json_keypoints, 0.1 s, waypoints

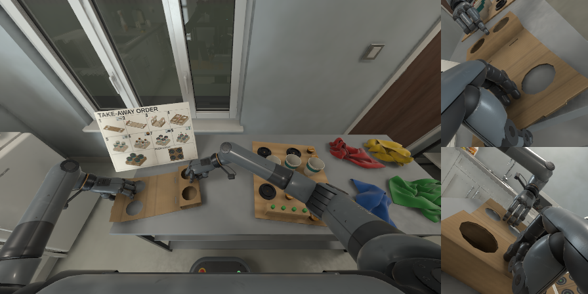R 458 129 53, -11 48 -87, -19 85 49, 0, tips 23 44 81, 24 50 124, 6 44 75, -13 40 67. L 388 421 25, 1 -7 -100, -21 97 -7, 47, tips 17 -13 123, 26 -76 124, 6 -77 124, -15 -77 121. Base. Head 0 49. Camera 125 -2 654, 66 0 -75, 0 -100 0
{"right": {"points": [470.6, 71.6, 157.3, 459.6, 120.4, 47.8, 455.7, 137.4, 57.5], "thumb": [23.4, 43.7, 80.8], "index": [23.7, 49.5, 124.5], "middle": [5.6, 44.1, 75.4], "ring": [-13.1, 40.0, 67.0]}, "left": {"points": [386.6, 429.7, 144.3, 381.2, 454.4, 22.2, 395.5, 388.6, 26.9], "thumb": [16.9, -12.6, 123.4], "index": [26.2, -76.5, 124.3], "middle": [5.6, -76.6, 123.6], "ring": [-15.3, -77.0, 121.1]}, "base": [0.0, 0.0, 0.000], "head": [0.001, 0.849]}

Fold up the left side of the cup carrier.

{"right": {"points": [469.3, 74.2, 145.2, 458.9, 120.5, 34.5, 455.0, 137.7, 43.9], "thumb": [24.3, 43.3, 80.5], "index": [23.6, 52.7, 125.2], "middle": [5.6, 43.6, 75.9], "ring": [-13.1, 40.0, 66.9]}, "left": {"points": [393.3, 408.8, 140.0, 384.4, 446.8, 23.2, 396.3, 392.2, 18.0], "thumb": [17.4, -23.6, 122.9], "index": [26.2, -72.4, 124.3], "middle": [5.6, -76.8, 124.3], "ring": [-15.3, -72.1, 121.1]}, "head": [-0.012, 0.850]}
